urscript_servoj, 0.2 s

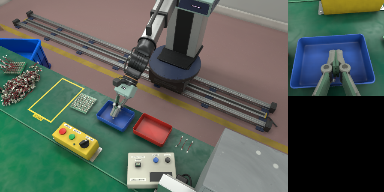R joints -9 82 156 140 -19 -30 -156, 974 113 23, 81 -4 -59, -5 -100 0, 0. Torso joints 517. Camera 1376 473 786, -55 -31 -78, -49 87 0
servoj([-0.1625, 1.4375, 0.156, 0.140, -0.3394, -0.5297, -2.7244])
rq_move(255)
set_torso([0.517])

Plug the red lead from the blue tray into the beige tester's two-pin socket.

servoj([-0.1697, 1.4362, 0.157, 0.141, -0.3458, -0.5344, -2.7139])
